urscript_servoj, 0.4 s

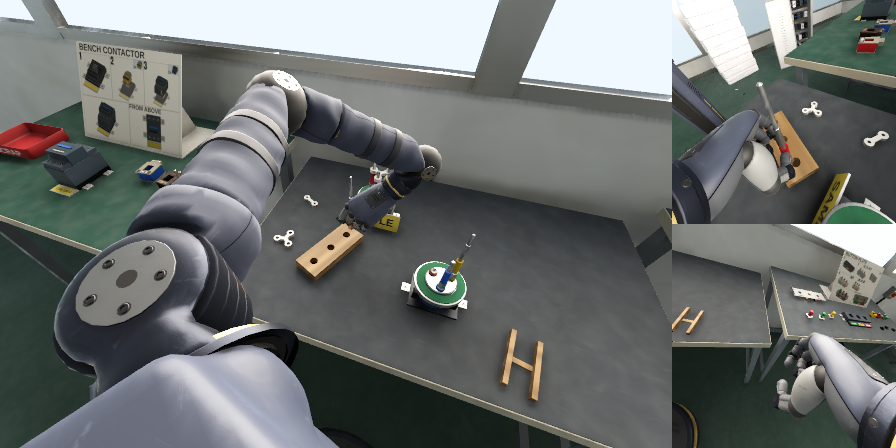R joints 26 132 -48 131 135 -19 -6, 360 -399 241, 0 26 -97, 100 0 0, 11, tips 17 28 106, 18 66 108, 6 43 74, -10 40 66, -21 39 59. L joints 96 46 -124 82 100 -105 -141, 453 417 95, 2 42 -91, 100 -4 0, 2, tips 18 -34 106, 18 -58 108, 6 -44 64, -10 -42 57, -22 -41 51. Torso joints 675. Base. Head 50 47. Camera 102 61 606, 44 52 -73, 76 -65 0
servoj([0.4482, 2.3000, -0.8327, 2.2796, 2.3549, -0.3361, -0.1077]) # right
rq_move(226) # right
set_thumb([0.017, 0.028, 0.106]) # right
set_index([0.018, 0.066, 0.108]) # right
set_middle([0.006, 0.043, 0.074]) # right
set_ring([-0.010, 0.040, 0.066]) # right
set_little([-0.021, 0.039, 0.059]) # right
servoj([1.6820, 0.7973, -2.1675, 1.4357, 1.7510, -1.8318, -2.4661]) # left
rq_move(249) # left
set_thumb([0.018, -0.034, 0.106]) # left
set_index([0.018, -0.058, 0.108]) # left
set_middle([0.006, -0.044, 0.064]) # left
set_ring([-0.010, -0.042, 0.057]) # left
set_little([-0.022, -0.041, 0.051]) # left
set_torso([0.675])
set_base([0.000, 0.000, 0.0000])
set_head([0.8649, 0.8178])

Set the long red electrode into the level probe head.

servoj([0.4466, 2.2992, -0.8338, 2.2800, 2.3536, -0.3334, -0.1079]) # right
set_thumb([0.017, 0.029, 0.106]) # right
set_ring([-0.010, 0.040, 0.065]) # right
servoj([1.6663, 0.7504, -2.1342, 1.2843, 1.9458, -1.8644, -2.2929]) # left
rq_move(255) # left
set_thumb([0.020, -0.049, 0.098]) # left
set_index([0.022, -0.042, 0.097]) # left
set_little([-0.021, -0.041, 0.051]) # left
set_torso([0.676])
set_base([0.000, 0.000, -0.0002])
